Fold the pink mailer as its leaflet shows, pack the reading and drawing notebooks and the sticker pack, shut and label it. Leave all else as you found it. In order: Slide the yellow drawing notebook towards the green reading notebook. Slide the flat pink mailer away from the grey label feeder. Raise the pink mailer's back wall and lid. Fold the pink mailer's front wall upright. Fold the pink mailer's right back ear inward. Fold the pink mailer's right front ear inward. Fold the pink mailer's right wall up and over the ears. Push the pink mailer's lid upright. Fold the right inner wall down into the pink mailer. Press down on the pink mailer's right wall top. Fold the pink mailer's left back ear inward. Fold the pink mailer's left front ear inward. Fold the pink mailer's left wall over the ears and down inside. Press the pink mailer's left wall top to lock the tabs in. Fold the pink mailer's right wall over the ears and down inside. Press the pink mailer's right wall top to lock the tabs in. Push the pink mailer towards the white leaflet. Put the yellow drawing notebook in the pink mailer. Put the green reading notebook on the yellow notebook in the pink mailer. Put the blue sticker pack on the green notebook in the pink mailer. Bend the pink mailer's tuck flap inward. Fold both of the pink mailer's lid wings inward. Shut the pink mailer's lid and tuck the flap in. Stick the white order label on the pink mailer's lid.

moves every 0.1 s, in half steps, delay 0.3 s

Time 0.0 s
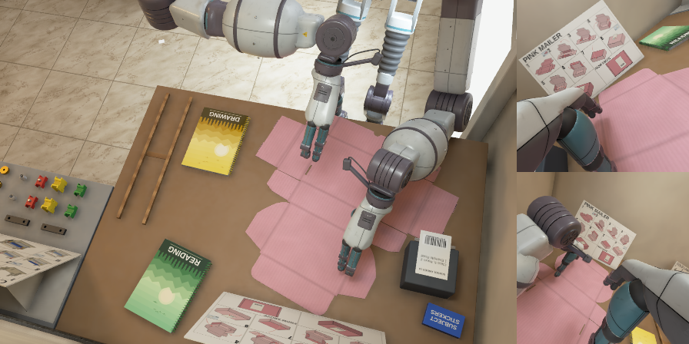C563 R516763407500600500460500408119t521486652i530630654m506630655e419713476 L534804347501600500541500591119t521514652i530370654m506370654e609805445

hold
B499499500
B496495502
B491490504
B486484505
B482479507
B479475508
B476472510
B473469511
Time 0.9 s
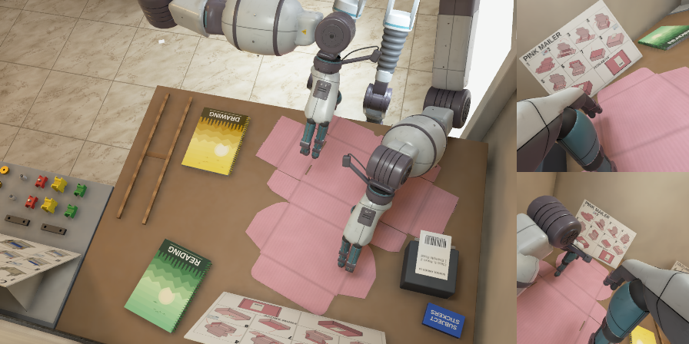C563 R515763411500600501461500408119t521486652i530630654m506630655e418713479 L534805351500600500540499592119t521514652i530370654m506370654e608805450

B470466512
B469464512
B468462512
B468462513
B468462513
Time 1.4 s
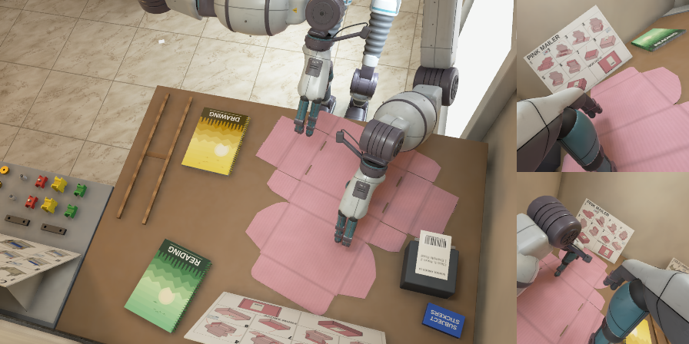C563 R511763428500600500464500407119t521486652i530630654m506630655e412713492 L532805368500600500536500593119t521514652i530370654m506370654e602805471

B469464513
B470466512
B472468511
B475471510
B478474508
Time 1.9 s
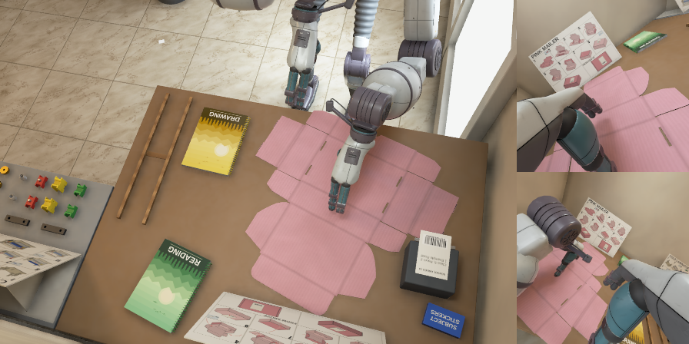C563 R505763449500600500469500405119t521486652i530630654m506630655e403713509 L529804391501600500532500595119t521514652i530370654m506370654e594805496

B482479507
B486484506
B490489504
B494493502
hold
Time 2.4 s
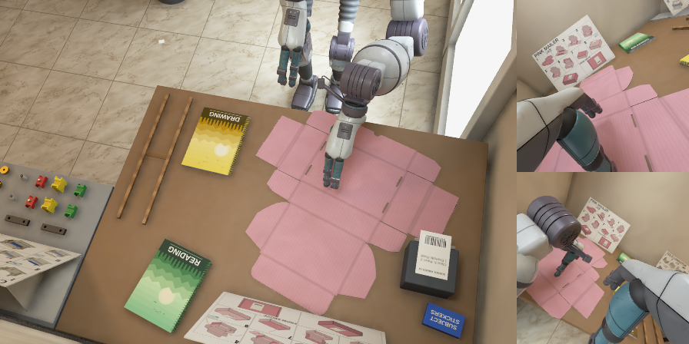C563 R500763465500600500472500404119t521486652i530630654m506630655e396713521 L526804408501600500528500596119t521514652i530370654m506370654e588805515

hold
hold
hold
hold
hold
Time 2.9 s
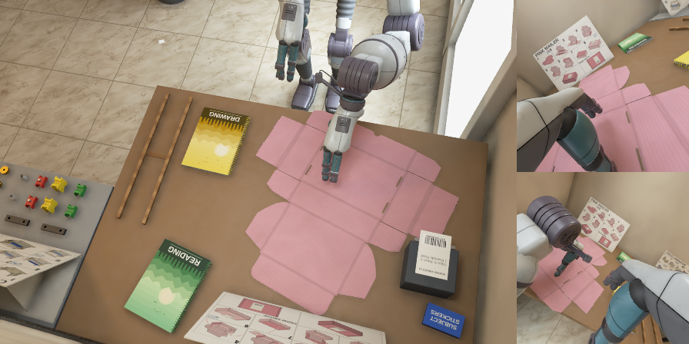C563 R499763469500600500473500404119t521486652i530630654m506630655e394713524 L525804411501600500528500596119t521514652i530370654m506370654e586805519

hold
hold
hold
R500494500e501514501 L500494500
R500480500e507540505 L499478499e499482499
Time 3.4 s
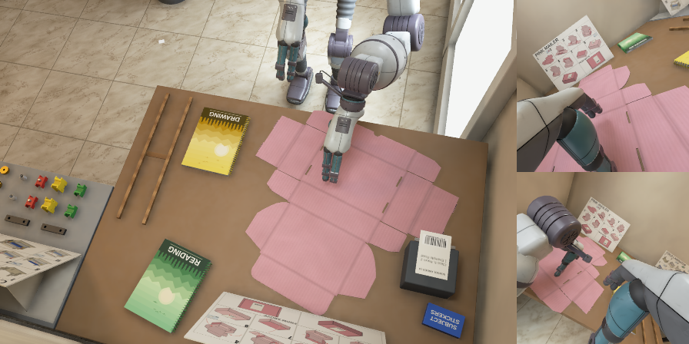C563 R499763469500600500473500404119t521486652i530630654m506630655e394713524 L525804411501600500528500596119t521514652i530370654m506370654e586805519

R500462500497500500500e514550512 L499458496499500501500e497462500
R500448500e520542516 L499442496497500500500e499448501
R500440500499500501500e526532517 L499434499497500500500e497442500
R501446501e526520517 L500442500e499444501
R500452500499500501500e523508519 L500452500e500446506
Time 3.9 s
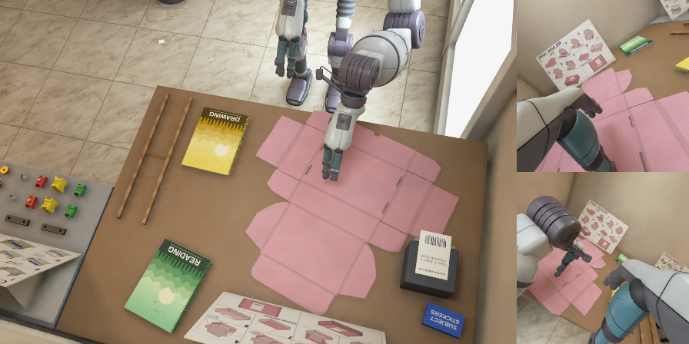C563 R499757468500600499473499404119t521486652i530630654m506630655e395720525 L525798410500600499528501596119t521514652i530370654m506370654e586801519

R500458500e522500524 L500458500e500446508
R500462500e523500525 L500460500e499444511
R501468501e526506531 L501468501e501446516
R499480501503500500500e528514537 L501482504e502450520
R500498500e532530538 L501502504503500500500e502462523
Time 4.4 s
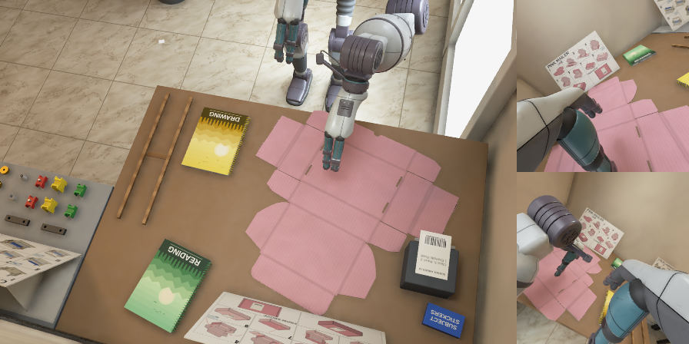C563 R499742468500600498473498404119t521486652i530630654m506630655e401724530 L525782410500600498528502596119t521514652i530370654m506370654e585786519

R501512501503500500500e526540525 L503518506504500499500
Re514530509 L501516504
R499502499
hold
hold
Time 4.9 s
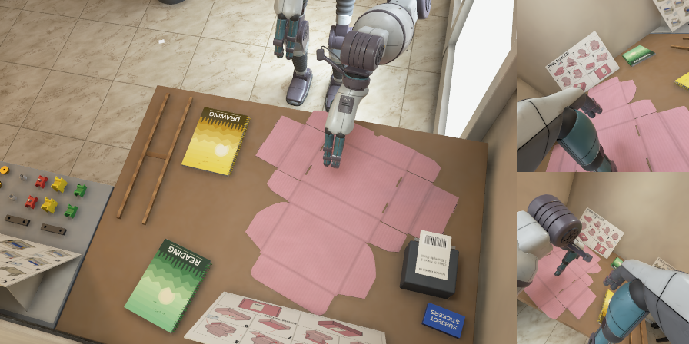C563 R499740469500600501473501404119t521486652i530630654m506630655e409729539 L525782412501600501528499596119t521514652i530370654m506370654e585775524

R501500501
R500500497499500499500
R498502491499500496500e501510504
R495506486500498494500e504522510
R494510481499496493500e505530514
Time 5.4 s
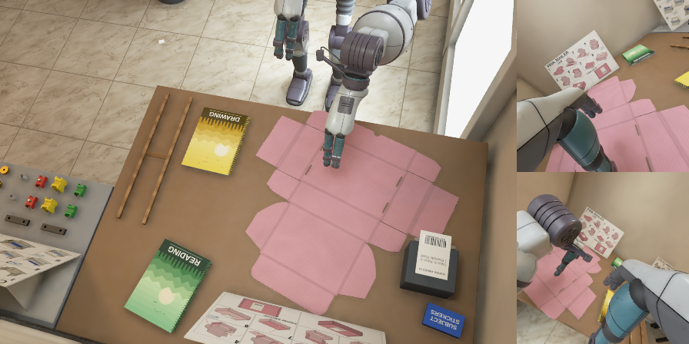C563 R499740469500600500473500404119t521486652i530630654m506630655e409730539 L525781412501600500528499596119t521514652i530370654m506370654e585776524

R490512474498496491500e505536520
R484518471499496490500e507544526
R477522466498496489500e508552533
R471528462495496488500e508556539
R462538461495498488500e509562546
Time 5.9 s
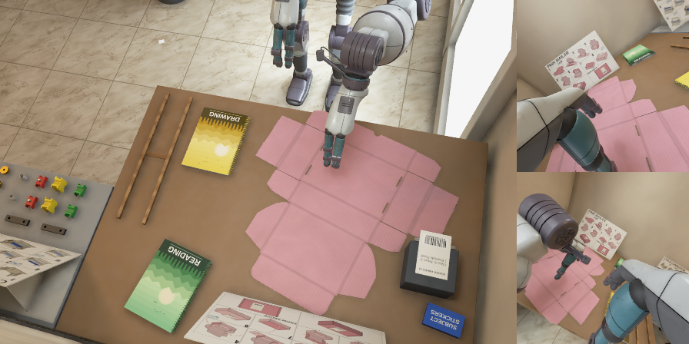C563 R497743463506600500475502403119t521486652i530630654m506630655e410736542 L525781411501600500528499596119t521514652i530370654m506370654e585776524

R452542462493498490500e510564550
R445548464493500490500e512564554
R436556466493502493500e513564559 L500500500
R428560471492502494500e514560563
R422566477493502495500e514558566
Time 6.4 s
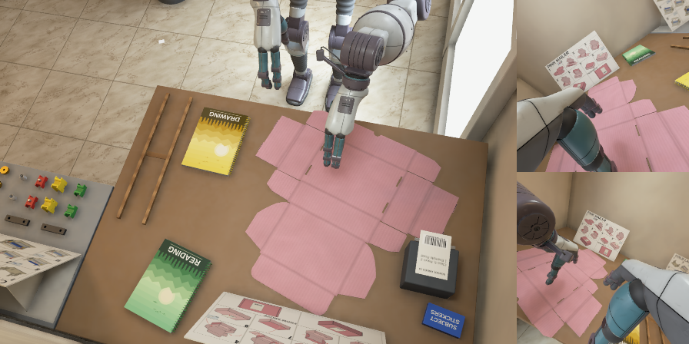C563 R488752453517599497479501402119t521486652i530630654m506630655e413751552 L525781411501600500528500596119t521514652i530370654m506370654e585776524

R417572484493504498500e515556564
R415574491494504500500e515552564
R415572496494506503500e513546561
R421568502494506503500e513538559
R428566507497506503500e513534553
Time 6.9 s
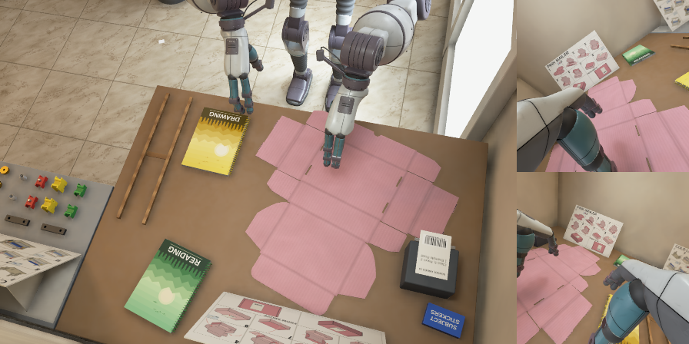C563 R468769446522597492477497403119t521486652i530630654m506630655e417767568 L525781411501600500528500596119t521514652i530370654m506370654e585776524

R435558508497504503500e512526546
R447550510498504504500e510522540
R458538511498504504500e507516531
R471526507e505512520
R484512504e502506511
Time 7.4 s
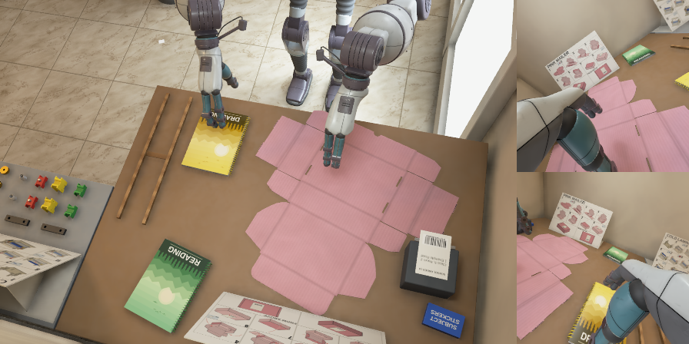C563 R448786447520597488473494404119t521486652i530630654m506630655e420776582 L525781411501600500528500596119t521514652i530370654m506370654e585776524

R496506501
hold
hold
R494534497
R488566492
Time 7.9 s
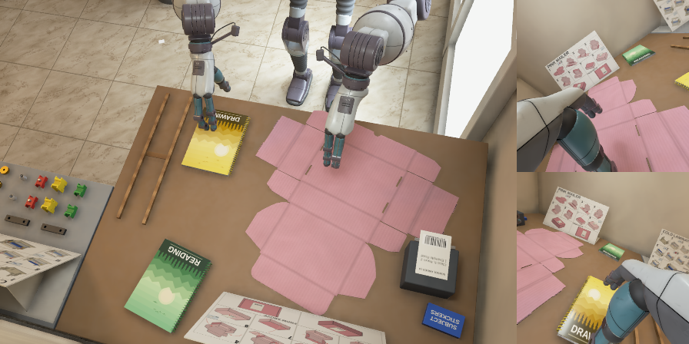C563 R443791448518597487472493404119t521486652i530630654m506630655e421779587 L525781411501600500528500596119t521514652i530370654m506370654e585776524

R486580494
R489568494
R494556497499500501500
R497540497
R495522486
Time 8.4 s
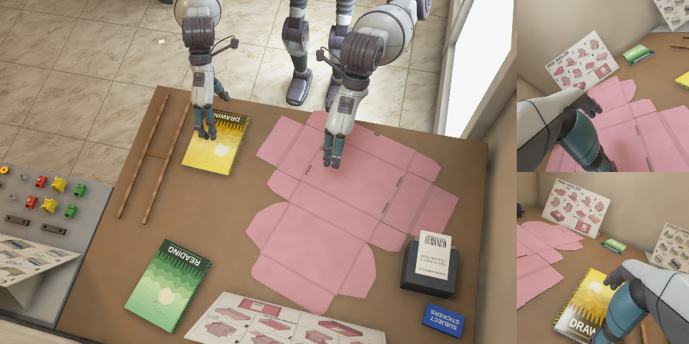C563 R441804447518598488472493404119t521486652i530630654m506630654e422781589 L525781411501600500528500596119t521514652i530370654m506370654e585776524

R491508470
R488506454
R485506446
R482506438
R479506433
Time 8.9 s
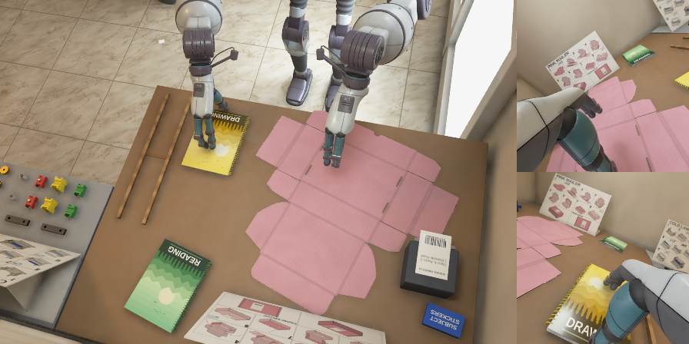C563 R439810442518597486472491404119t521486652i530630654m506629654e424781588 L525781412501600500528500596119t521514652i530370654m506370654e585775524

R478506428m499502501
R476506427
R476506427t500502501
R479506427
R478506428t500501500
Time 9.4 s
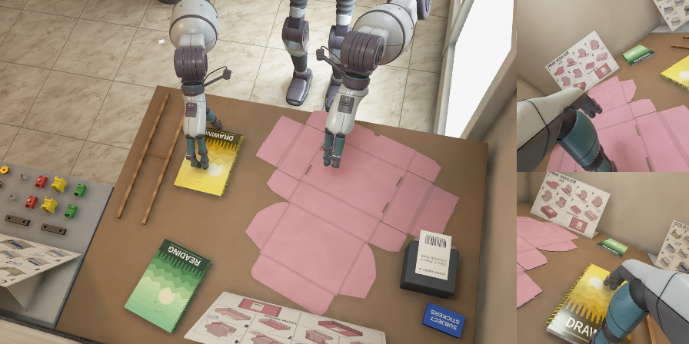C563 R434810425517597486472491404119t521485652i530630654m506630654e426776573 L525781412501600500528500596119t521514652i530370654m506370654e585776524

R479506430
R479508433m499502500
R482508435
R484508447m498502500
R489502461
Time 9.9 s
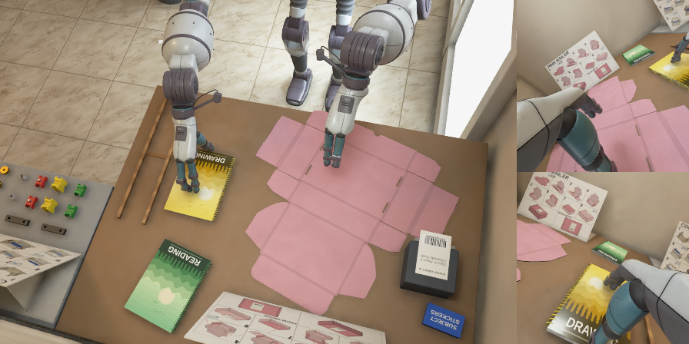C563 R429810406518597486472491404119t521486651i530630654m506630655e429766555 L525781412501600500528500596119t521514652i530370654m506370654e585776524

R495482483
R500458503m499501500
R502440514m501499500
R505442517
R505468512m501499500
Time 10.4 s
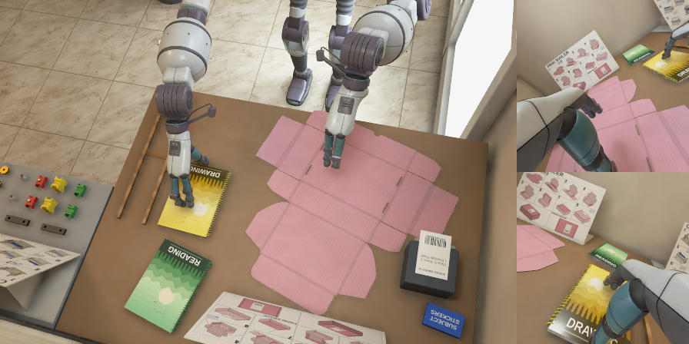C563 R426808397518598487472492404119t521486652i530630654m504632655e432756543 L525781411501600500528499596119t521514652i530370654m506370654e585776524

R503490503
hold
hold
hold
Lt522489503i501491497m500496500
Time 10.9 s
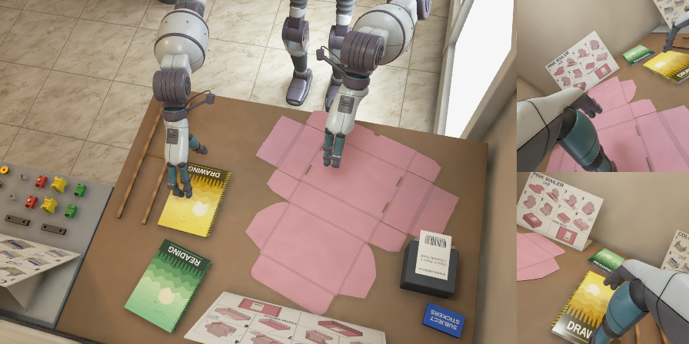C563 R427798400518598487472492404119t521487652i530630654m505631655e429757546 L525781411501600500528500596119t521514652i530370654m506370654e585776524

Lt559453496i503475488m500480496
Lt573416475i505466479m500464489
Lt548393450i507461469m500453478
Lt497400443i505476478m501467482
Lt474436461m501482486
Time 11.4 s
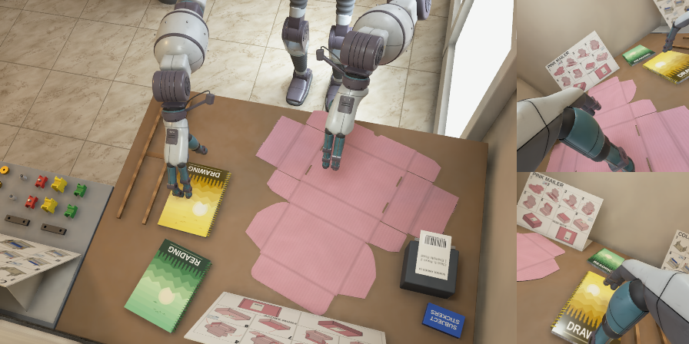C563 R427798399518598487472492404119t521487652i530630654m505631655e429757546 L525781411501600500528500596112t563489654i532355647m506357653e585776523

Li501496496m500490490
Lt487492498i500498498m500493493
R506500503500500497500t500505502i500499501m500498500 L504506504499502501500t495498500
R533496518499500490500t500508502i500495501m500494500e496518520 L522528521493514504500
R565492535498498480500t500507501 L542554540487526509500
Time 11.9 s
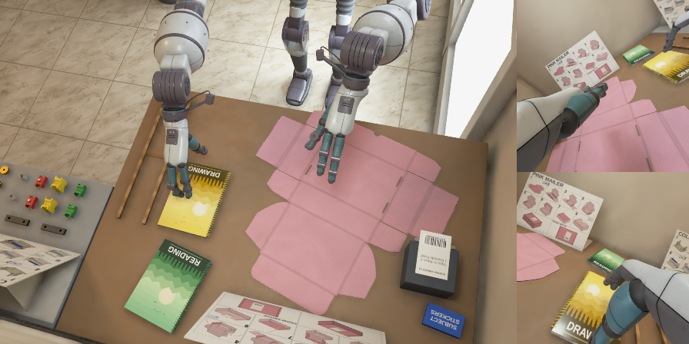C563 R427798399518598487472492404119t521487652i530630654m505631655e429757546 L525781411501600500528500596035t576374592i538323620m506313628e585776523

R583490546495498474500i500496500m500495500 L556568552484532512500t500499499
R584486545494500473500i500501499m500495500 L557566554482534513500
R581488545495500474500i500504498m500495500 L556566552482534513500
R580494543497498473500t500496500i500505498m500495500 L554570551482532513500
R580492543497498473500i500505498m500495500 L554570551484532515500t501500500
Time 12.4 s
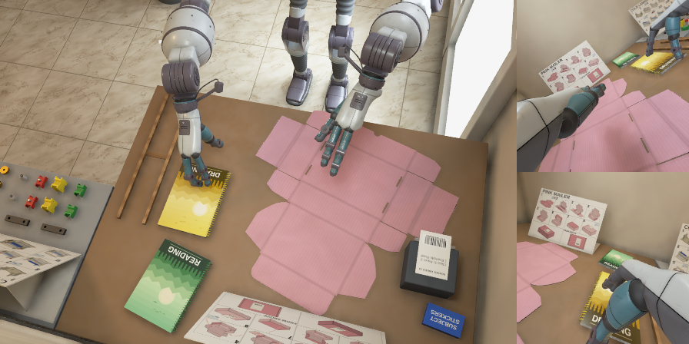C563 R441796407532593485471494404107t521494653i530619657m505624655e430764552 L534792419494599491545511589035t573372592i537323620m506310626e598782536

R583490543497498473500i500505498m500495500e501528545 L554572548485532513500
R584492545495498474500i500510498m500495500e495526545 L548578540485530511500
R580494543494498473500m500495500e514532544 L537584529487526509500e551490541
R581506545496498471500m500495500e528536545 L517586506493516507500e515498516
R576514539497498473500m500495500e505524544 L498576486498506504500e485506495
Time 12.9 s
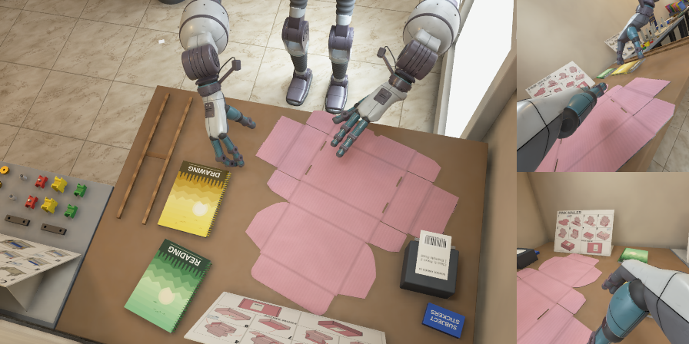C563 R464793419553583482471497404106t521491653i529618657m506616655e435775565 L547810432479595479567530568036t575373591i537323620m506310626e623784558

R554546527498498483500m500495500e497516535 L492546485501502501500
R523576514499498490500m500495500 L493518495t498499500
R507558507m500495500 L499500499
Rm500495500
R500500500m500495500 Lt500501500
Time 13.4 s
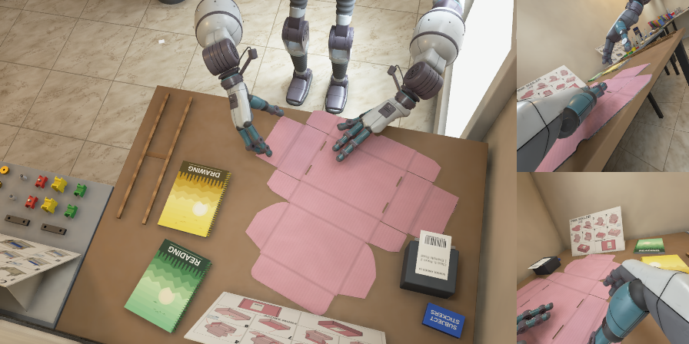C563 R483798428568570480472500404107t521490653i530628654m506609655e437782576 L549827433472593478572536559036t576373591i537323620m506310626e627784562

Rm500495500 Lt501500500
Rm500495500 Lt498500500
Rm500495500
Rm500495500
Rm500495500
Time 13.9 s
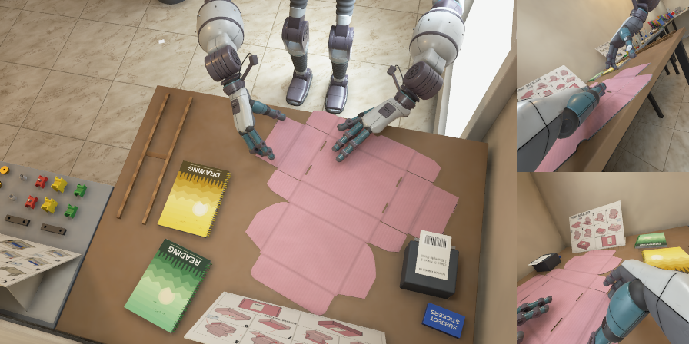C563 R483803429569569480472500404103t521490653i530628654m506601655e438783578 L549827433472593478572536559036t575373591i537323620m506310626e627784561

Rm500495500
Rm500495500
Rm500495500
Rm500495500
Rm500495500
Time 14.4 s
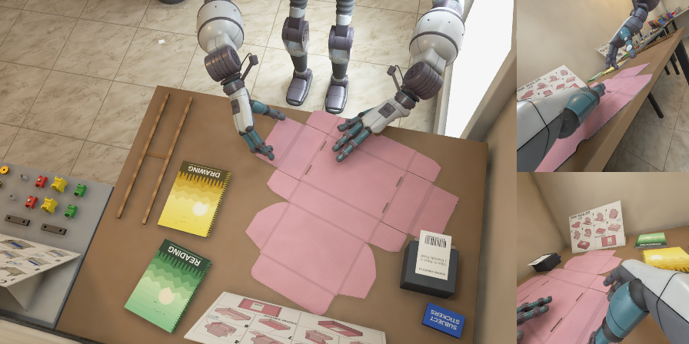C563 R483803429569569480472500404100t521490653i530628654m506593655e438783578 L549827433472593478572536559035t572372591i537323620m506310626e627784561

Rm500495500
Rm500495500
Rm500495500
Rm500495500
Rm500495500
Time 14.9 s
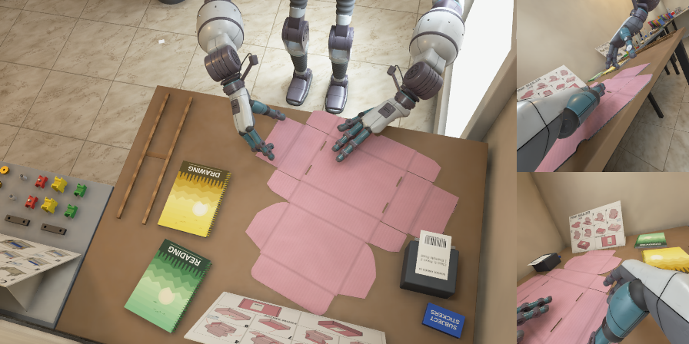C563 R483803429569569480472500404096t521490653i530628654m506586655e438783578 L549827433472593478572536559035t572372591i537323620m506310626e627784561

Rm500495500
Rm500495500
Rm500495500
Rm500495500
Rm500494500
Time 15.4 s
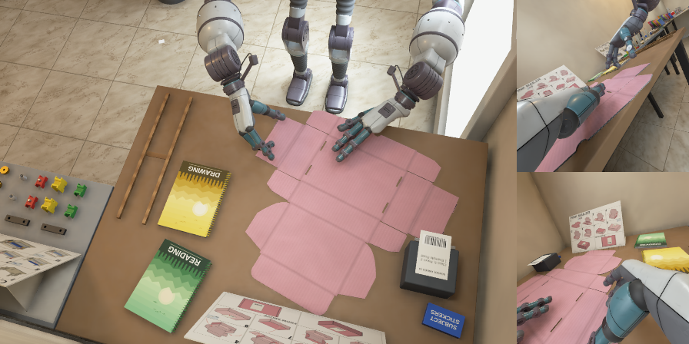C563 R483803429569569480472500404092t521490653i530628654m506578655e438783578 L549827433472593478572536559035t572372591i537323620m506310626e627784561

Rm500494500
Rm500494500
Rm500494500
Rt500504501i500495501m500499499
Rt500513503i500489503m500498498
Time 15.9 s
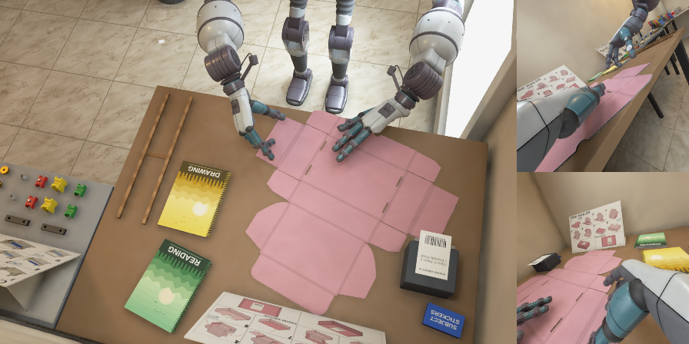C563 R483803429569569480472500404088t521490653i530628654m506569655e438783578 L549827433472593478572536559035t572372591i537323620m506310626e627784561

Rt500503500i500495501m500499500
Rt500501499i500497500
hold
Rt500501499i500498499
Rt500504500i500497500
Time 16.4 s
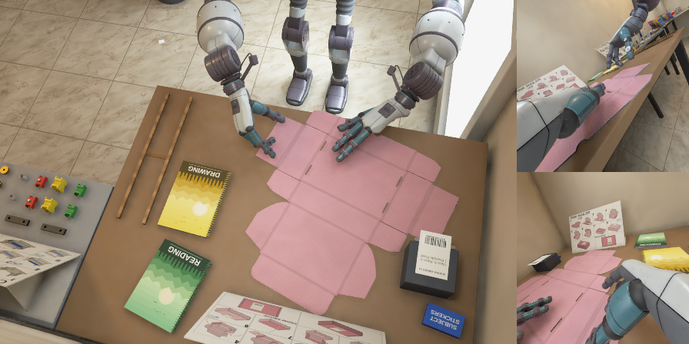C563 R483803429569569480472500404074t522498655i529620656m506565654e438783578 L549827433472593478572536559035t572372591i537323620m506310626e627784561

Rt500505500i500497500
Rt500505500i500496500
Rt500504500
Rt500505500i500497500
Rt500505500i500496500
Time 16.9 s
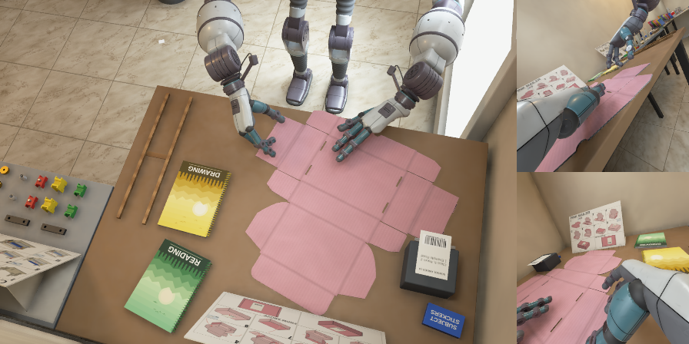C563 R483803429569569480472500404069t522501653i529616655m506565655e438783578 L549827433472593478572536559035t572372591i537323620m506310626e627784561

Rt500506500
Rt500506500i500497500
Rt500507500i500497500
Rt500507500i500496500
Rt500507500
Rt500507500i501496500
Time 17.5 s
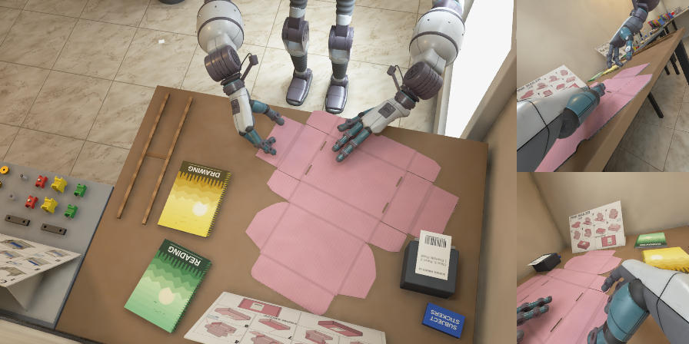C563 R483803429569569480472500404058t522509653i529610655m506565655e438783578 L549827433472593478572536559035t572372591i537323620m506310626e627784561

Rt500507500i501496500
Rt500507500i500496500
Rt499507500i500496500
Rt499506500i500495500
Rt500506500
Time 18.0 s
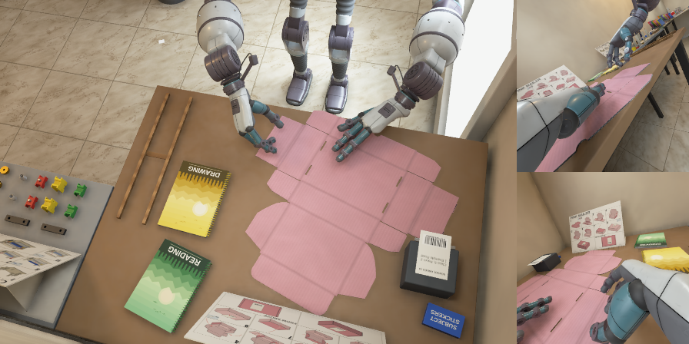C563 R483803429569569480472500404045t522519653i530605655m506565655e438783578 L549827433472593478572536559035t572372591i537323620m506310626e627784561

Rt500506500i500495500
Rt500506500i500495500
Rt500506500i500495500
Rt500506500i500494500
Rt500506500i500494500
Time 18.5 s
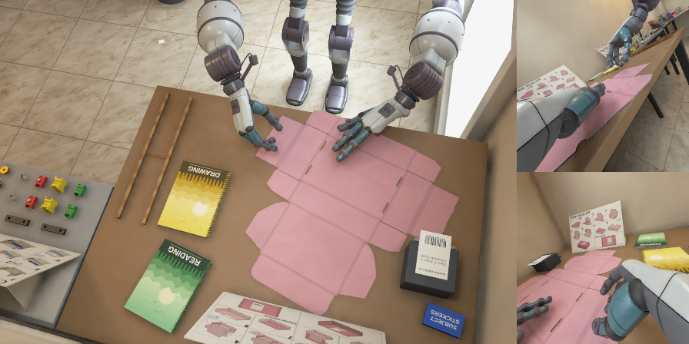C563 R483803429569569480472500404033t522528653i530598655m506565655e438783578 L549827433472593478572536559035t572372591i537323620m506310626e627784561

Rt500506500i500494500
Rt500506500i500494500
Rt500505500i500494500
Rt500505500i500494500
Rt500505500i500494500
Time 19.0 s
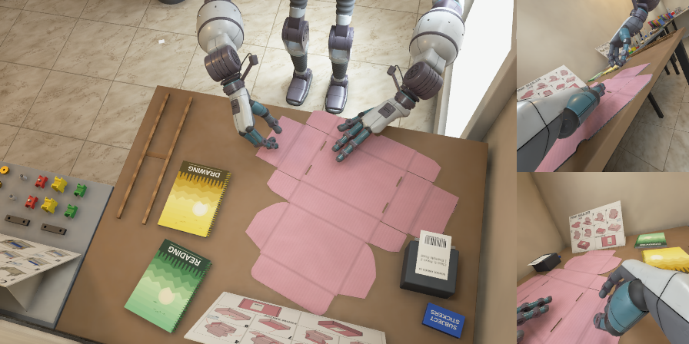C563 R483803429569569480472500404019t522537654i530589655m506565655e438783578 L549827433472593478572536559035t572372591i537323620m506310626e627784561

Rt500505500i500494500
Rt500505500i500494500
R500512500t499505500i500494500 L500510500
R500532500t499505500i500494500 L500528500
R501544499i500493500 L501542499
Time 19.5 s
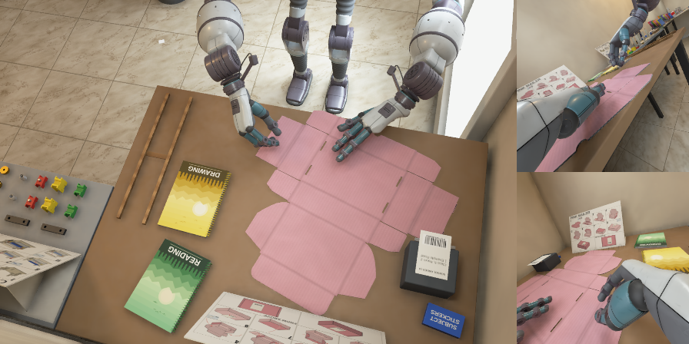C563 R483803429569569480472500404007t522545654i530580655m506565655e438783578 L549827433472593478572536559035t572372591i537323620m506310626e627784561

R500540497i500493500 L501540499
R491526505i500493500 L491528511499498501500
R475520523t501504499i500497499m500501501 L473520536500494500500m499500500
R459520535t501511496i500493497m500498500 L458514555503490497500
R450520537t502517494i499491496m500496499 L451508561503490494500
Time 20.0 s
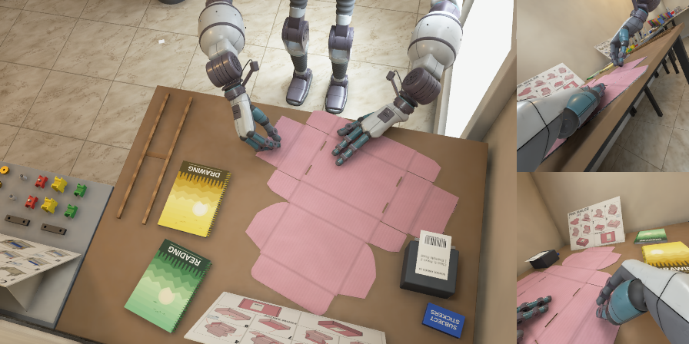C563 R483810428569569480473500404000t521551654i530570655m506563654e439784578 L549833432472593477572536559036t572372591i538322619m507309624e625784562

R452518536 L451506559502490496500t501500500i502504505m501503504e460530563
R455518533t501507497i500496498m499500500 L451508556502490496500i502505506m501504505
R456518532t500501499i500500499m499502501 L452506554503490494500m501505506
R455518533i501500500 L452506557503490494500t500500501i502506507
R455518533 L452508557503492494500i502507507m501507507
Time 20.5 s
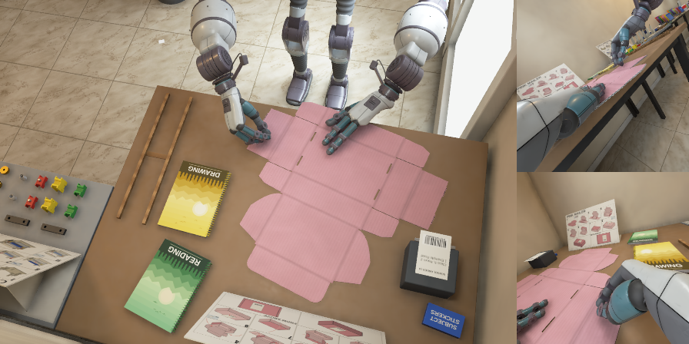C563 R474810435570569479472499404000t521553653i529567654m507561653e433785586 L540835445472593474566538565039t572372591i536320616m506306620e619790576

R455518533i500499500 L452508557504492496500i503507508m501508508
R456516532 L451508556504490496500t499500500i503507508m501509509e458510555
R456516532m499503503 L452510557505490493500m501507508e478504544
R457516533i500498500 L452510554505492493500i502506507m501506507e487502539
R459518532 L452512554506492495500e484502536
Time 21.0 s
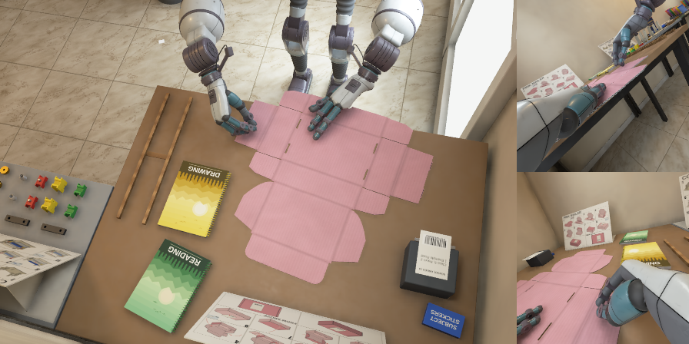C563 R464810444570569479472499404000t521552653i530568655m506560651e426784594 L528834459475592471559539571037t573372592i537322618m506308623e605796593

R468518527i500498499 L461512544506494495500m501508509e486502526
R481518515 L478510523e492502510
Rm500503502 Li503506506m501508509e499500496
L497512500m501508509
hold
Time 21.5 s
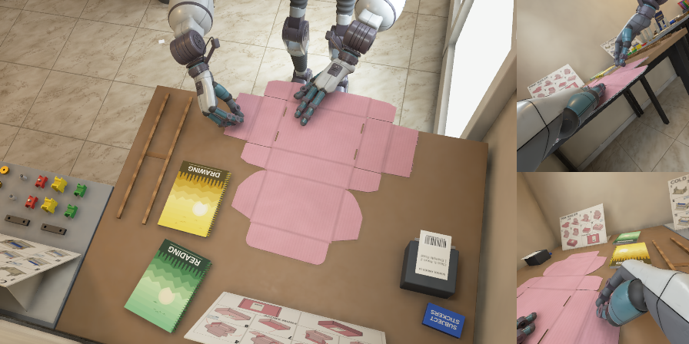C563 R454810451569569479472499404000t521552653i530567655m506561652e420783602 L517834472477592468552539576036t572372592i537322619m506309624e601796605

R497504503 Le503502489
R499482501 Lm500508508e511500482
R495466483500500497500 L497514503e514498482
R490462450496500490500 L497514503507502493500i502505505e506498483
R486480426496500484500 Le502500487
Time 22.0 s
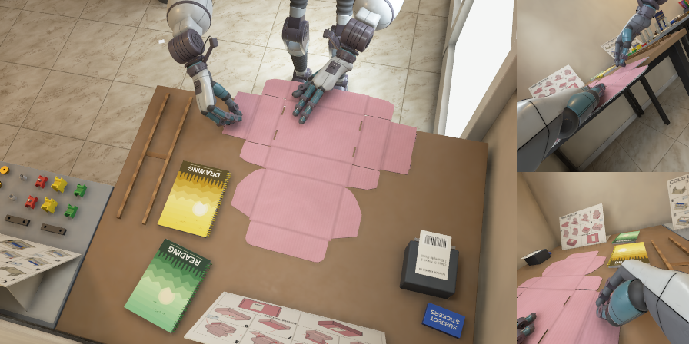C563 R454810452569569480472500404000t521552653i530567654m506561652e419783602 L516834473477592468551540576035t572372592i538323620m507310625e601796606

R484496414495500480500 Lm501507508
R481500409494502481500
R483504407494502481500
R487506406494502481500 L499518499502502496500i502504505e512498486
R492508405495502483500t500503500 L496522490489504502500e526494487
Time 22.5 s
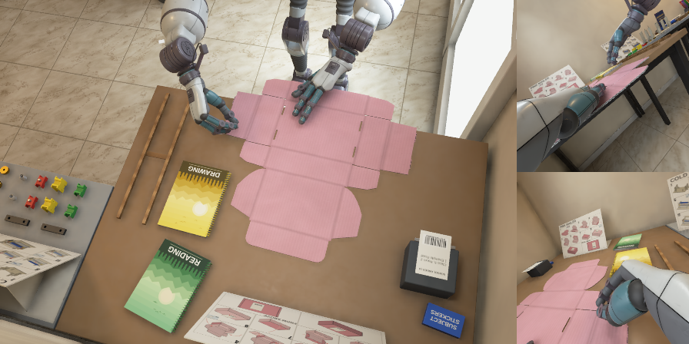C563 R451803438576561479473500404000t521552653i530567654m506563654e421780589 L516834473477592467551540576034t572372592i538324620m506311626e603796605

R500512405498502489500 L495524483477504507500i502503504e529494490
R509516406 L495524480473504509500t499499500i502502502m501505505e523496490
R510518428 L495522480471504510500i501501502m500503503e519496485
R506510465 L495518480471504510500t499500500i500501501
L497518481470504511500t499500500i499499498m500501501
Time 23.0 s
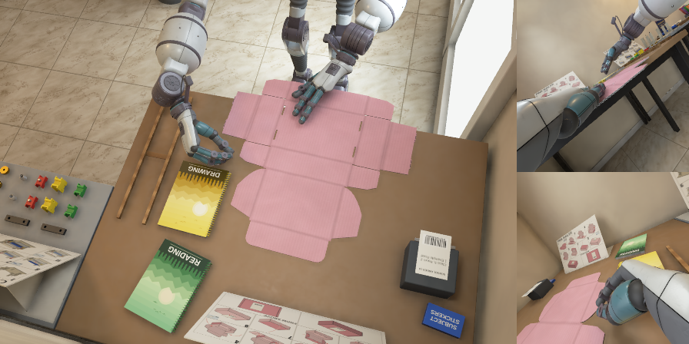C563 R449803413585547476473500404000t521552653i530568654m506563654e430772563 L515835471473586457550551570032t572372592i539326623m507315631e607795605

R500504503 L497518481468504513500i498497496
L498516486474502510500m500497497
Li499497497m500495495
R500504500500500500500 Lm499495495
Lt499500500m499496496
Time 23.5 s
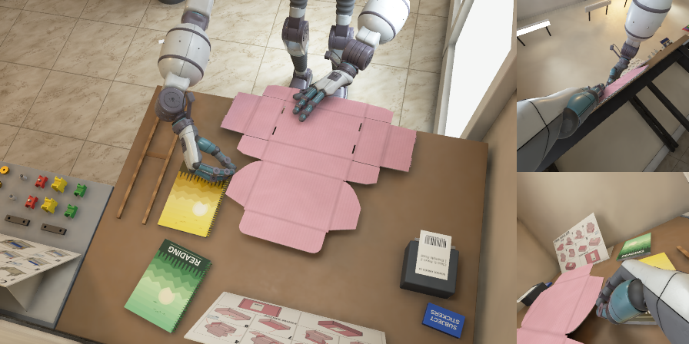C563 R450805404585547475472500404000t521553653i530568654m506564654e434766552 L513838464463567436545573551030t571372592i539325622m507317633e611794600

hold
Lt499499500
Lt502500500m500499499
R501508501 Lt501500500m500501500
Lm500501500
